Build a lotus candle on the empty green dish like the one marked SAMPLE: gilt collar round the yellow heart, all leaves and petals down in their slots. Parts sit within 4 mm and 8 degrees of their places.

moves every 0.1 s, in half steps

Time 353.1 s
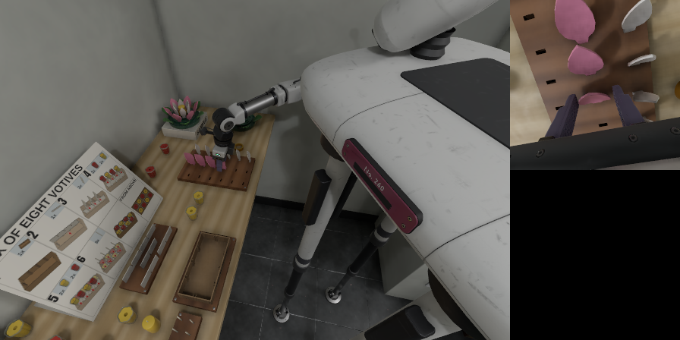C547 R467682425486599501520502598051e556615466

hold
hold
R500496500
R500480500e498482498
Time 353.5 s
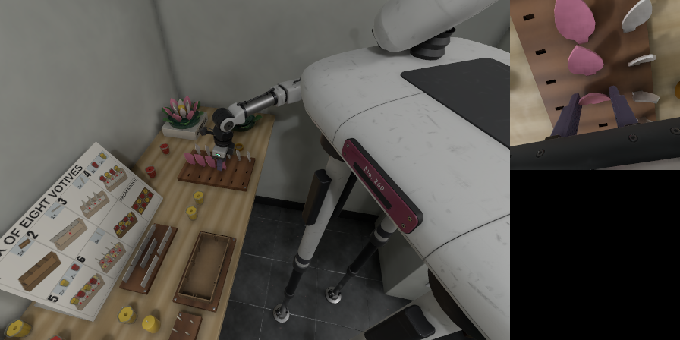C547 R467681425486599501521502598041e556615466

R500456502500494500500
R506426517500474500500
R514410538500450500500
R524416566500426500500
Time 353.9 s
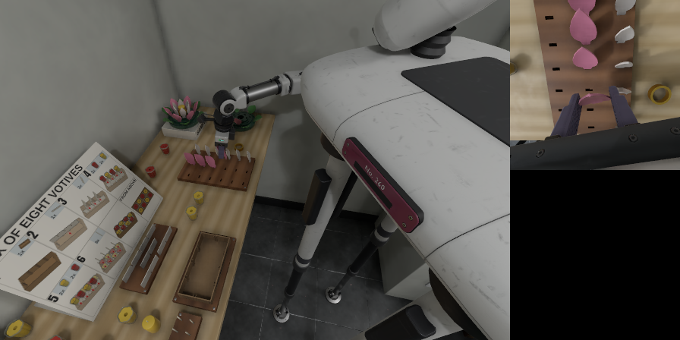C547 R469666431485599497496502600041e560609466

R531432590500408500500e560494504
R535454599500400500500e556504503
R537470597500398500500e541512502
R536484595500398500500e523520501
